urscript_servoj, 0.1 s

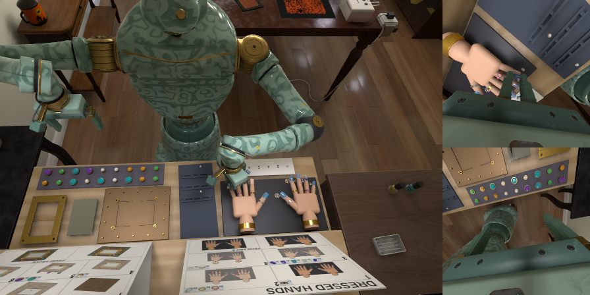R joints 137 72 -90 131 -110 134 -167, 358 -294 1032, -2 1 -100, 1 -100 -1, 110. L joints 85 40 -70 117 118 -130 -123, 490 165 859, 13 4 -99, -88 -46 -14, 16. Torso joints 204. Base. Camera 784 75 1682, -47 7 -88, 5 100 5
servoj([2.3992, 1.2525, -1.5783, 2.2902, -1.9174, 2.3373, -2.9085]) # right
rq_move(0) # right
servoj([1.4895, 0.6895, -1.2235, 2.0492, 2.0682, -2.2627, -2.1545]) # left
rq_move(219) # left
set_torso([0.204])
set_base([0.000, 0.000, 0.0000])

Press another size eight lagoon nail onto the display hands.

servoj([1.4873, 0.6907, -1.2218, 2.0508, 2.0661, -2.2599, -2.1559]) # left
rq_move(222) # left
set_base([0.000, 0.000, -0.0002])
